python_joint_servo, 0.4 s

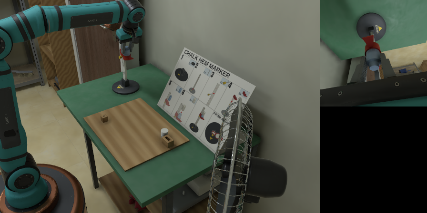R joints -2 0 94 21 86 -91, 663 101 1027, -1 36 -93, -100 -2 0, 30. Camera 75 -1102 1611, 45 69 -56, 84 -54 0
arm.servo_j([-0.032, 0.009, 1.637, 0.375, 1.493, -1.592])
arm.gripper.move(0.030)

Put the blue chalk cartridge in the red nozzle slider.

arm.servo_j([-0.033, 0.009, 1.642, 0.376, 1.488, -1.593])
arm.gripper.move(0.050)
